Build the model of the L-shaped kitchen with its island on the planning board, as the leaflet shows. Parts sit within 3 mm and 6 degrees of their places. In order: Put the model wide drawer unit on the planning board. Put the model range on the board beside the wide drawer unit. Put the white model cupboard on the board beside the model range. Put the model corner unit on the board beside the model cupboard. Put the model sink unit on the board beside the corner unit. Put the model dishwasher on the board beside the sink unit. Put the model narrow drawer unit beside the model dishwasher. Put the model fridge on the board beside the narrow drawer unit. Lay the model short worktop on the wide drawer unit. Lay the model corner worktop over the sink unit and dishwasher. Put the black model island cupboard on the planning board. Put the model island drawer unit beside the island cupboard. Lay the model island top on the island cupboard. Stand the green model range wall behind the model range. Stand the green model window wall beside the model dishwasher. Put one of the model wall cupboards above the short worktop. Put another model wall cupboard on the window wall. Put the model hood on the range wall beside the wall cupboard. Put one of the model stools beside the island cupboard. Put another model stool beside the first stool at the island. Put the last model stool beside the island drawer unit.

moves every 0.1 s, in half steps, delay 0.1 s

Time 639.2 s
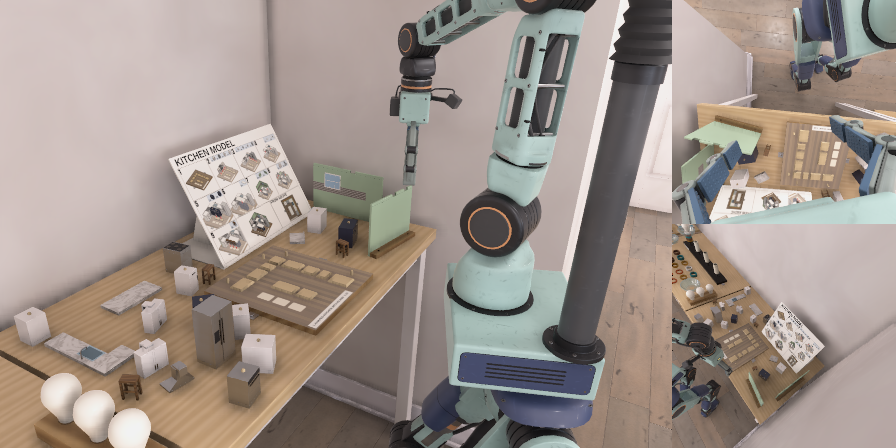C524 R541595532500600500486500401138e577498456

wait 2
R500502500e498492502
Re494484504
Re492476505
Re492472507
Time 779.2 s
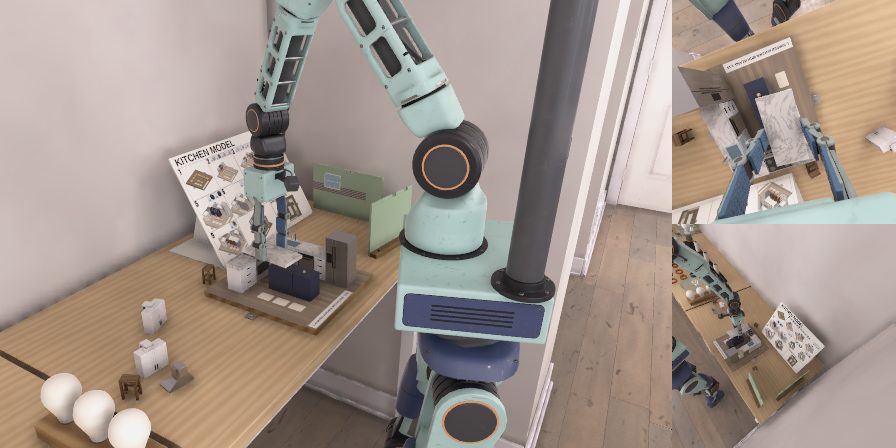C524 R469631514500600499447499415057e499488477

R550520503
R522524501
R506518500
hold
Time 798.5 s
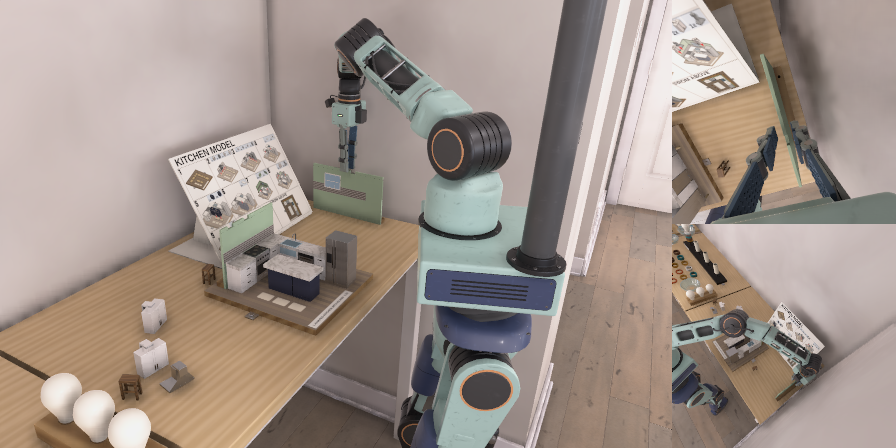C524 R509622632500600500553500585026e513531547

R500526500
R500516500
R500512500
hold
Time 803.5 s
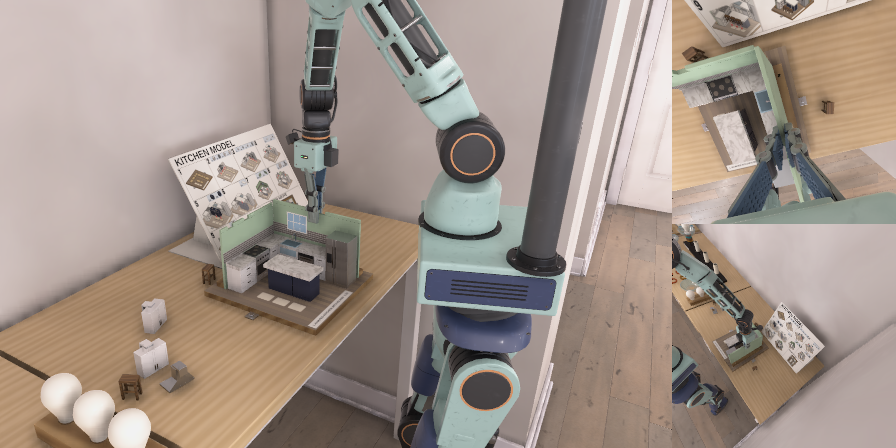C524 R489625543499600499549501587005e505489486

R500510500
R500510500
R500506500
R500500500
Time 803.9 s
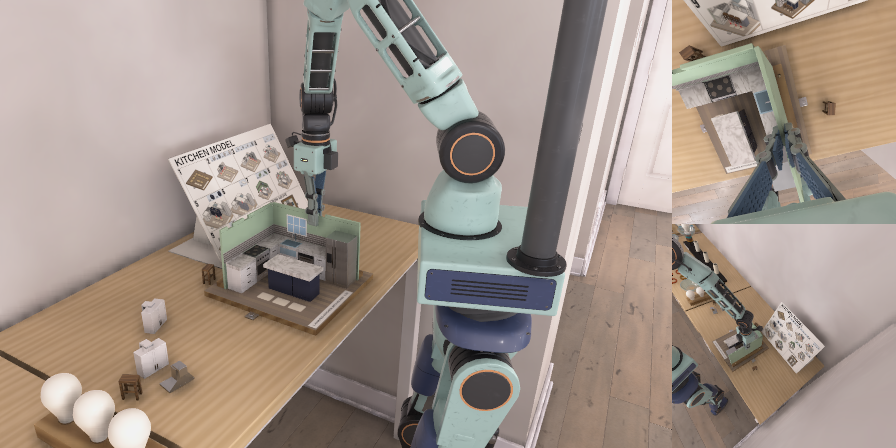C524 R488626543499600499549501587005e504490487

hold
hold
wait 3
R500500500500500500516
hold
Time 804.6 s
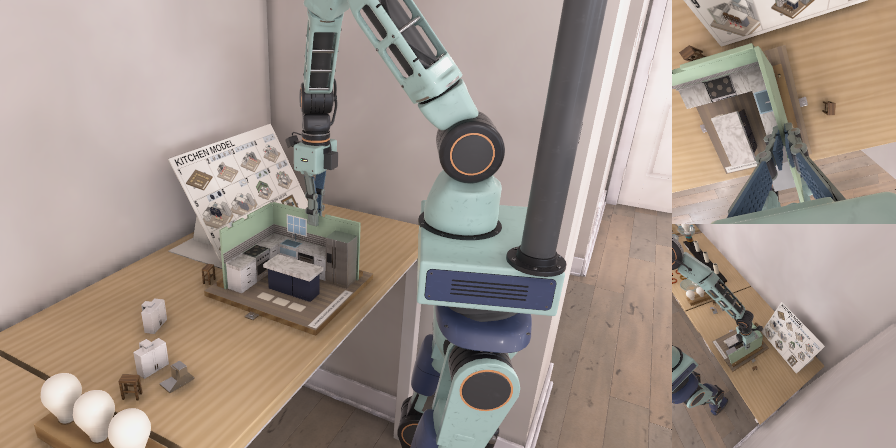C524 R488626543499600499549501587005e504490487

hold
hold
hold
hold
R498480498500498500540
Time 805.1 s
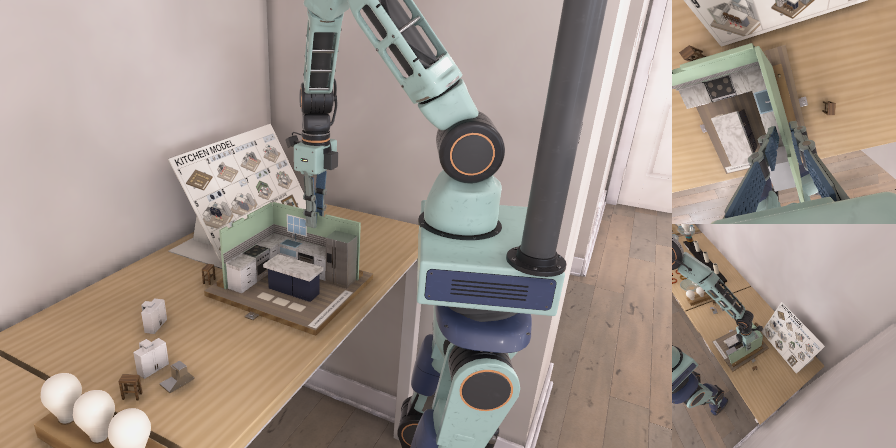C524 R488626543499600499549501587022e504490487

R496460494500494500540
R487440481500486500540
R474430466500476500540
R456444441500458498532
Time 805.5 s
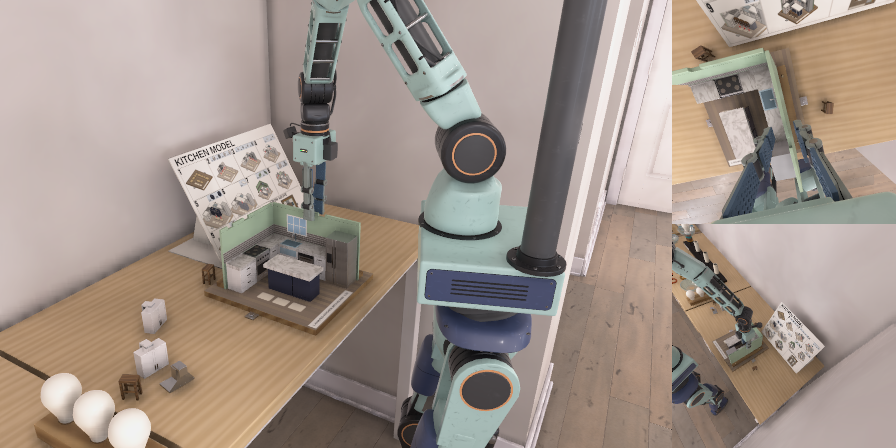C524 R487619541499600499544501590042e509486483

R445470424500442498500
R437490416500430498500
R439502416500424500500
R439508418498420500500
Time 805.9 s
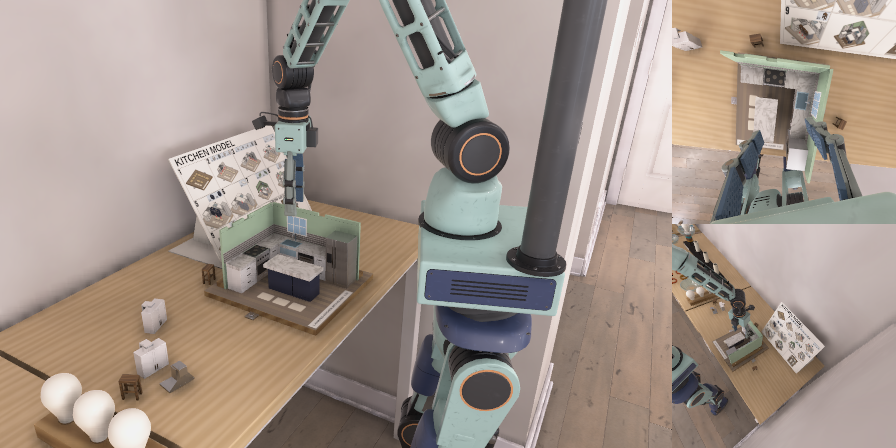C524 R476610526500600500505500600074e516482474

R439508420498422500500
R439508418498422500500
R439508416500420502500
R441508420500424502500
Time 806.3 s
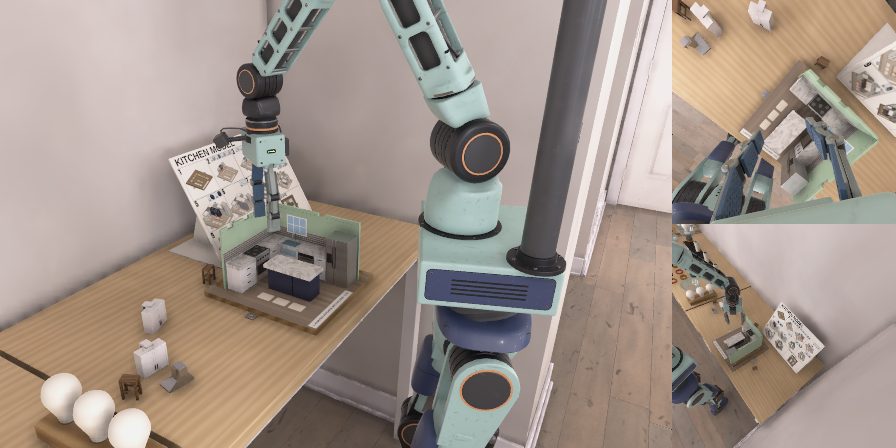C524 R462612508501600499447501585074e515483470

R441510420498424500500
R439512418498422500500
R439514418500420500500
R439514418500422502500
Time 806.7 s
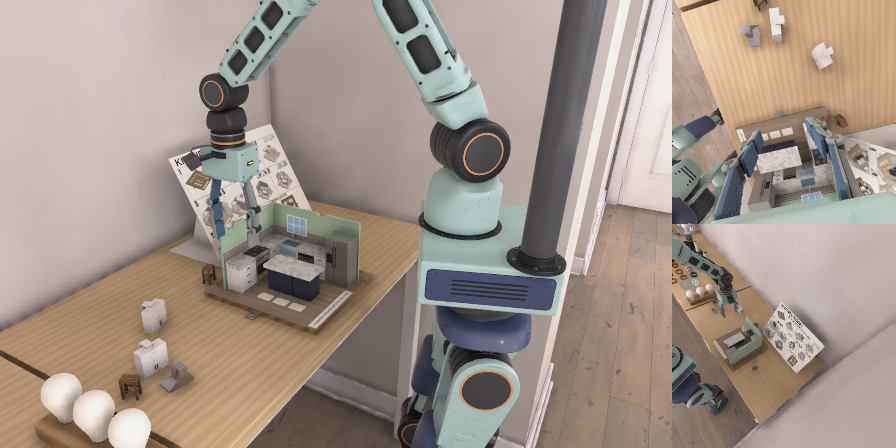C524 R449614491501600500409501541074e510486467

R441518420498422502500
R441522420498422502500
R441524420498422502500
R443530420500422502500
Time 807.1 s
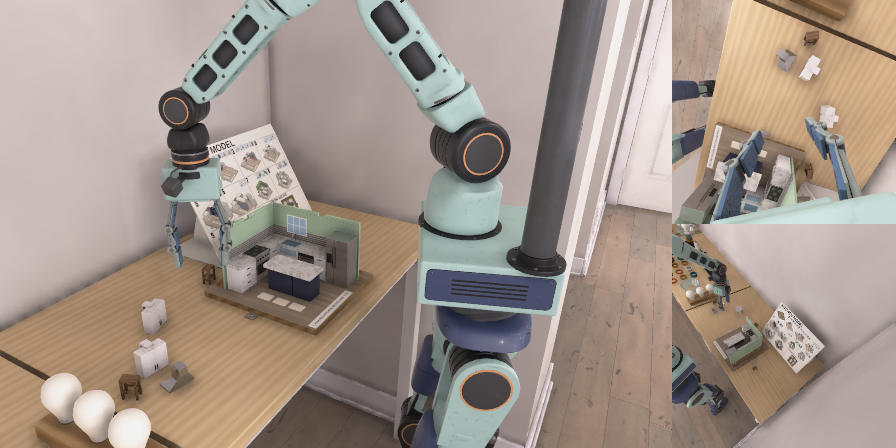C524 R436618473501600500402501482074e502492463

R443538420500424502500
R446548427498436502500
R450560433498448502500
R461568452498466502500
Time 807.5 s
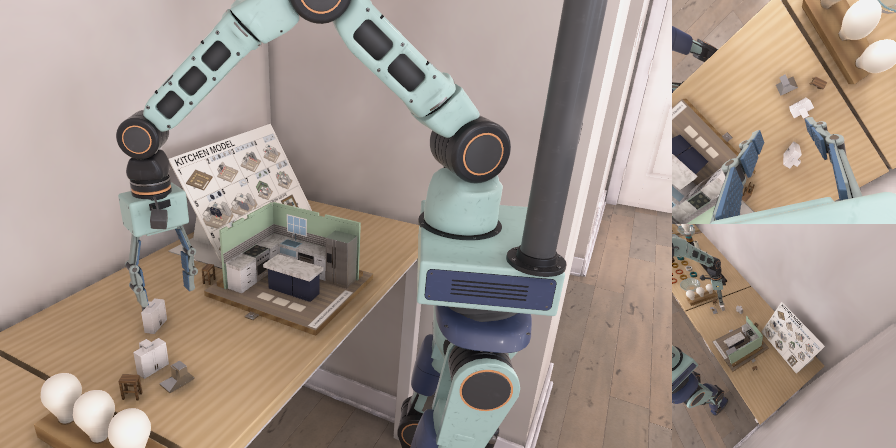C524 R424626456501600500426501433074e492502460

R476568466500482502500
R489554485500492502500
R496538496
R498518502
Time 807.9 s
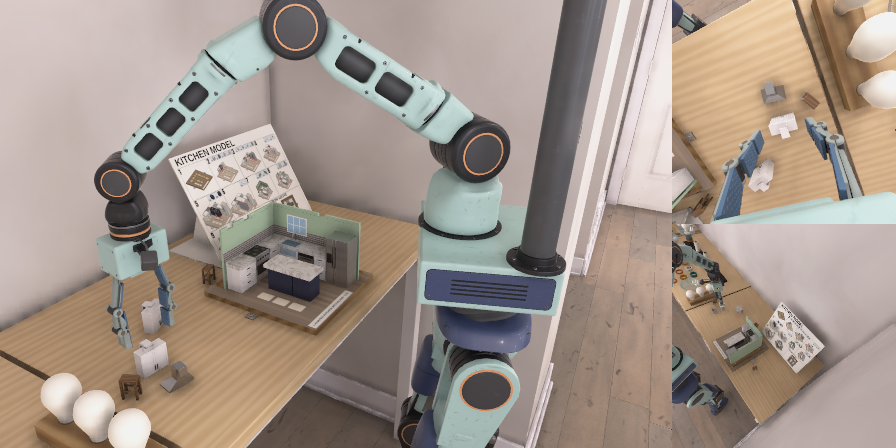C524 R418640448501600500439501420074e484514457

R500506500
hold
hold
R502504504
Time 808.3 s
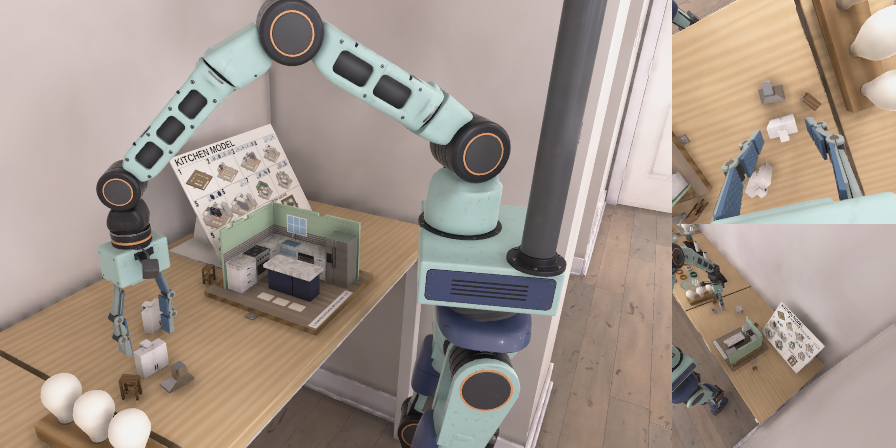C524 R418642448500600500439500421074e483515457

R502508508
R502510508
R502510504
R502522502
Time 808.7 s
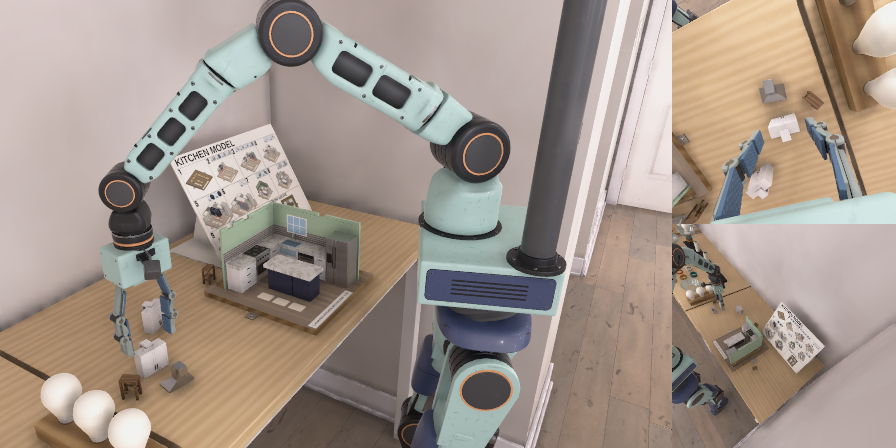C524 R418644449500600500439500421074e482515457

R500532500
R500530500
R500520500
R500512500
